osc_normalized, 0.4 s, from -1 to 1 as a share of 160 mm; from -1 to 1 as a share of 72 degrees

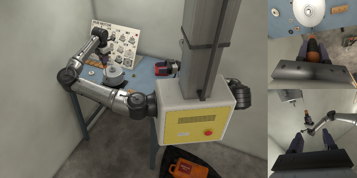R 452 63 1008, -3 100 0, -100 -3 0, 56. L 500 403 1071, 0 0 -100, -79 -61 0, 29. Base. Camera -668 272 1922, 72 -3 -69, -8 -100 -4

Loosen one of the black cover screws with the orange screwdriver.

[0.000, 0.000, 0.000, 0.000, 0.000, 0.000, -0.19, 0.000, 0.000, 0.050, 0.000, 0.000, 0.000, 0.51, 0.000, 0.000, 0.000]
